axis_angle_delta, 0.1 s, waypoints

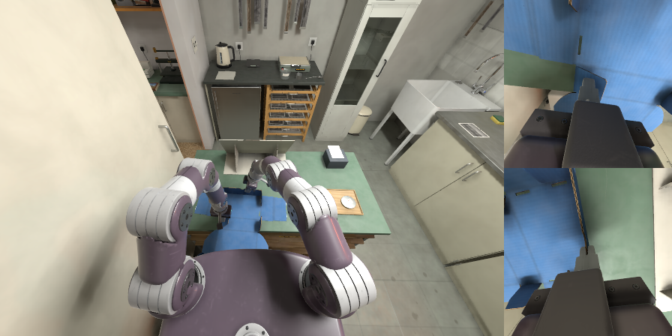R 538 23 931, 3 26 -97, 100 -9 1, 3. L 376 150 910, 0 4 -100, -10 -99 -4, 0. Base. Head 0 52. Camera 18 0 1791, 62 0 -79, 0 -100 0

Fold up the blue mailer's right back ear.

right position: -0.1 0.1 -0.3; rotation: -0.39 0.24 -0.89 0.2; gripper: 0.0
left position: -0.2 -0.6 0.2; rotation: -0.98 -0.03 -0.21 0.4
base: 0.0 0.1 0.0
head: 0.3 -0.1
